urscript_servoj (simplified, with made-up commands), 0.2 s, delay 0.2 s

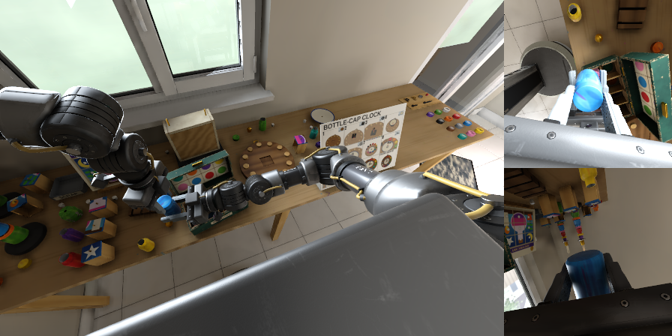R joints 49 21 -95 105 5 -8 -131, 412 142 205, 18 97 -15, -98 18 1, 45. L joints 106 19 -109 126 -70 5 81, 410 131 263, 0 0 -100, 91 -42 0, 41. Torso joints 806. Base. Head -20 54. Camera 119 -25 732, 55 -20 -81, -34 -94 0
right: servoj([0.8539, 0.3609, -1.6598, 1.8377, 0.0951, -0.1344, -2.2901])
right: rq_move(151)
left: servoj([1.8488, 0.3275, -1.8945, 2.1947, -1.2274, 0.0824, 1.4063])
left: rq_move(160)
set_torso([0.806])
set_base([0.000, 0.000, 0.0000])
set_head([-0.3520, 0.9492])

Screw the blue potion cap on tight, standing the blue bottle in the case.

right: servoj([0.8539, 0.3617, -1.6595, 1.8375, 0.0956, -0.1308, -2.2887])
right: rq_move(173)
left: servoj([1.8646, 0.3240, -1.9176, 2.1956, -1.2018, 0.0803, 0.5512])
left: rq_move(183)
set_base([0.000, 0.000, -0.0002])
set_head([-0.3499, 0.9491])
